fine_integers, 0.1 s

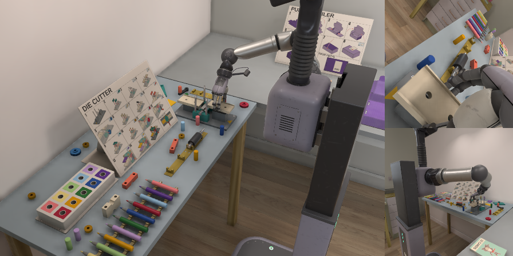R 396 -241 81, 0 0 -100, 0 100 0, 51, tips 14 7 105, 20 71 106, 5 71 105, -8 36 47. Base. Camera -164 1085 1007, 37 -72 -59, -89 -46 0
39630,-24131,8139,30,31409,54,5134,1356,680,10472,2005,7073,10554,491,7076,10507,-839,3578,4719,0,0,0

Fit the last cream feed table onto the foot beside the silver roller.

39516,-24194,7469,22,31444,-112,3645,1479,2547,10270,1890,6177,10515,543,6216,10332,-837,3582,4712,8,6,0
